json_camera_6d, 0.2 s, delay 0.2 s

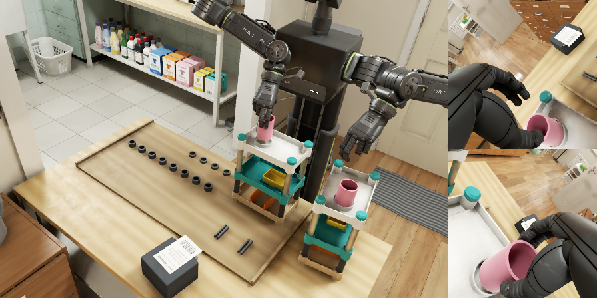R 128 -85 1161, -6 79 61, -35 55 -76, 42, tips 13 11 104, 20 65 105, 5 65 105, -8 35 48, -18 34 43. L 325 10 968, -6 80 60, 77 -35 53, 40, tips 13 -13 104, 20 -65 105, 5 -66 106, -9 -34 56, -18 -33 50. Base. Camera 1796, 6 -79 -61
{"right": {"position": [0.128, -0.085, 1.161], "rotation": [0.935, 0.258, -0.245, -0.351, 0.551, -0.757], "gripper": 0.042, "thumb": [0.013, 0.011, 0.104], "index": [0.020, 0.065, 0.105], "middle": [0.005, 0.065, 0.105], "ring": [-0.008, 0.035, 0.048], "little": [-0.018, 0.034, 0.043]}, "left": {"position": [0.325, 0.010, 0.968], "rotation": [-0.634, -0.498, 0.592, 0.771, -0.347, 0.534], "gripper": 0.040, "thumb": [0.013, -0.013, 0.104], "index": [0.020, -0.065, 0.105], "middle": [0.005, -0.066, 0.106], "ring": [-0.009, -0.034, 0.056], "little": [-0.018, -0.033, 0.050]}, "base": [0.000, 0.000, 0.000]}

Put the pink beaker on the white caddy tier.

{"right": {"position": [0.128, -0.083, 1.162], "rotation": [0.935, 0.257, -0.245, -0.350, 0.550, -0.758], "gripper": 0.027, "thumb": [0.013, 0.024, 0.103], "index": [0.020, 0.060, 0.104], "middle": [0.005, 0.057, 0.103], "ring": [-0.008, 0.035, 0.047], "little": [-0.018, 0.034, 0.043]}, "left": {"position": [0.325, 0.010, 0.968], "rotation": [-0.634, -0.497, 0.593, 0.771, -0.347, 0.534], "gripper": 0.040, "thumb": [0.013, -0.013, 0.104], "index": [0.020, -0.066, 0.105], "middle": [0.005, -0.065, 0.106], "ring": [-0.009, -0.034, 0.055], "little": [-0.018, -0.033, 0.050]}, "base": [0.000, 0.000, 0.000]}
